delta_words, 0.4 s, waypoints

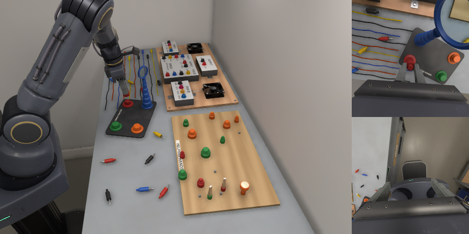R -434 347 241, 0 100 0, -90 0 -44, 110. L -224 584 873, 13 99 3, 21 0 -98, 20. Base. Camera 671, -2 64 76, 100 3 0

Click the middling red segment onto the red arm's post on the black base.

R right 0 L left 2 down 12 away 2 tipaway 0 close 20 B500500500
